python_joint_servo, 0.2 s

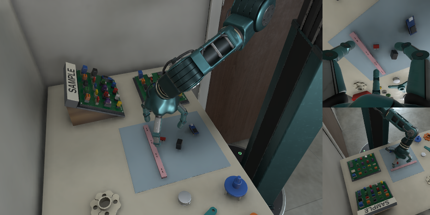R joints -47 2 77 -41 -80 -86, 340 175 821, 0 0 -100, -77 64 0, 103, tips 0 -64 152, 50 29 153, -50 29 152. Torso joints 839. Base. Camera 309 686 1370, 5 -74 -67, -100 -6 0
arm.servo_j([-0.819, 0.043, 1.347, -0.710, -1.396, -1.498])
arm.gripper.move(0.103)
arm.move_thumb(0.000, -0.064, 0.152)
arm.move_index(0.050, 0.029, 0.153)
arm.move_middle(-0.050, 0.029, 0.152)
torso.move(0.839)
base.move(0.000, 0.000, 0.000)

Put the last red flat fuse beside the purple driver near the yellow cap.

arm.gripper.move(0.084)
arm.move_thumb(0.000, -0.056, 0.152)
arm.move_index(0.040, 0.023, 0.153)
arm.move_middle(-0.040, 0.023, 0.152)
